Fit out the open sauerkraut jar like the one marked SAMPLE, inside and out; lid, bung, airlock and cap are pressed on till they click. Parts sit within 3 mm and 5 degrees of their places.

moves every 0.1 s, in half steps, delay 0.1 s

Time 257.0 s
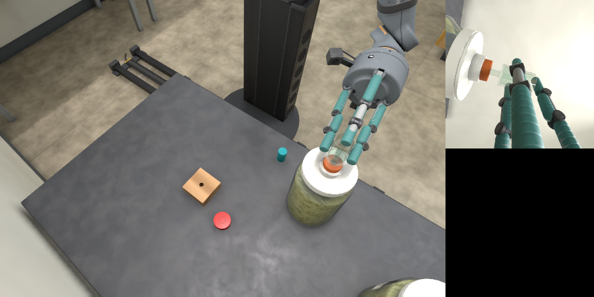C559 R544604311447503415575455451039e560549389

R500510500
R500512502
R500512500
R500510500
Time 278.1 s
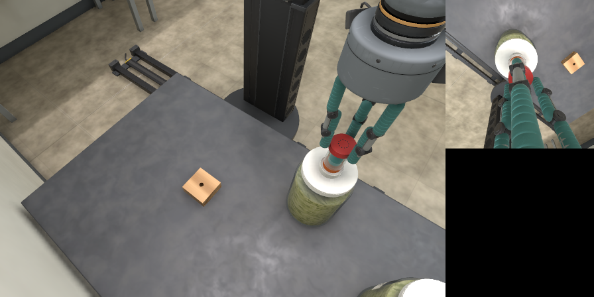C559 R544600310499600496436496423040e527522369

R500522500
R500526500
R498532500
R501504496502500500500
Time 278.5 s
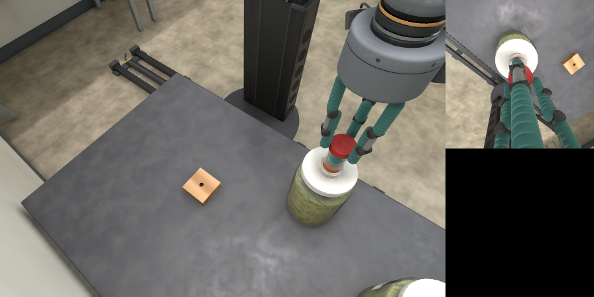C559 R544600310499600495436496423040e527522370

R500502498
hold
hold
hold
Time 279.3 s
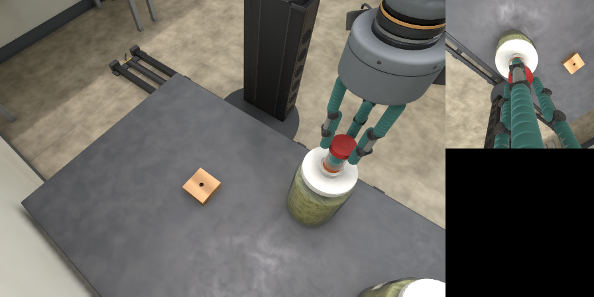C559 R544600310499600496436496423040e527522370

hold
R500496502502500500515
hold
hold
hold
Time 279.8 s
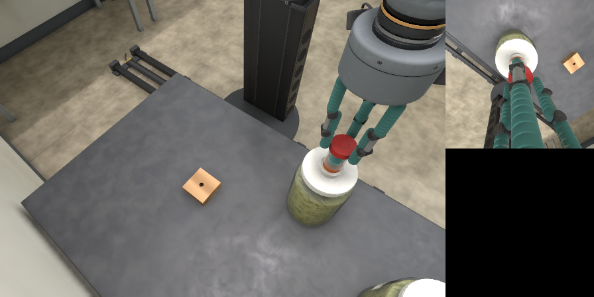C559 R544599310499600496436497423044e527522369

hold
hold
R500492500
R500476500
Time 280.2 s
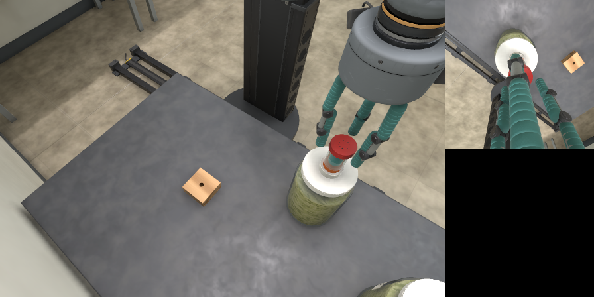C559 R544599310499600497436497423055e527522369

R498456508500500500540
R496438518500500500540
R494436538500500500540
R490450561500500500539
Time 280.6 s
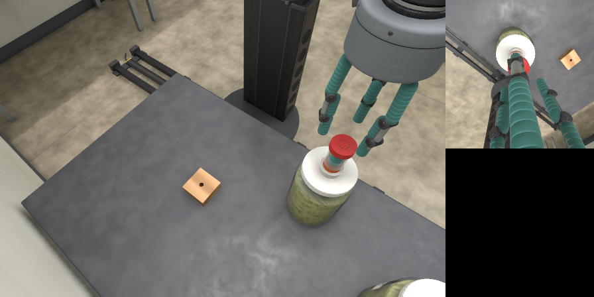C559 R544590312499600496436497423061e527519371

R486466577
R485478585
R487488583
R488494577
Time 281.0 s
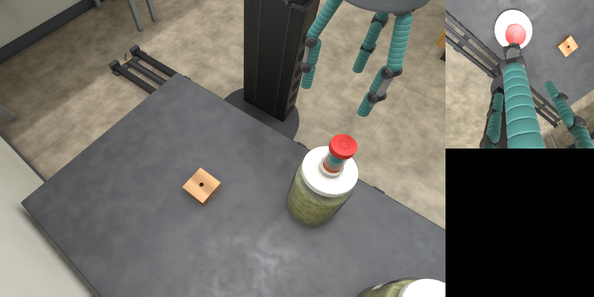C559 R541582327499600495436496423095e521505386

R489496563
R493498544
R497500526
hold
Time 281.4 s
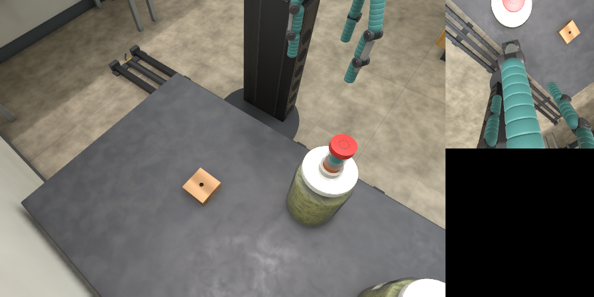C559 R539580341499600495436496423100e516498398

hold
hold
hold
hold
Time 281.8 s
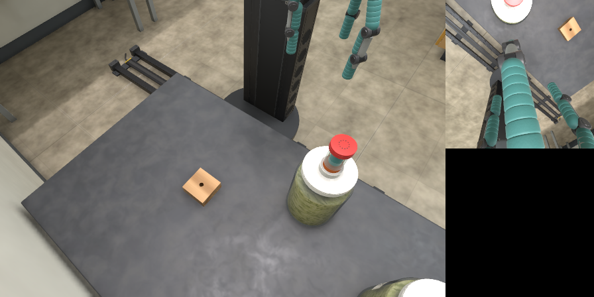C559 R539580342499600496436497423100e515498399

hold
hold
hold
hold
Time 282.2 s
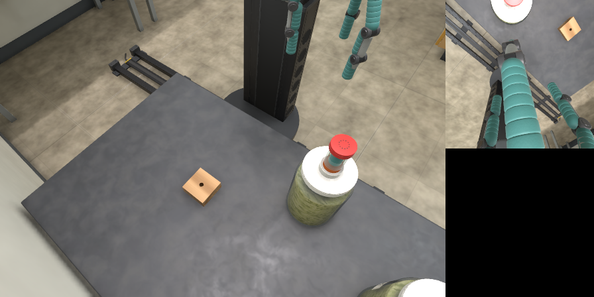C559 R539580342499600496436497423100e515498399

hold
hold
hold
hold
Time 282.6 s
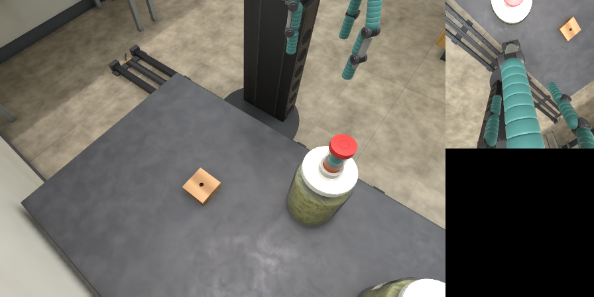C559 R539580342499600496436497423100e515498399

done
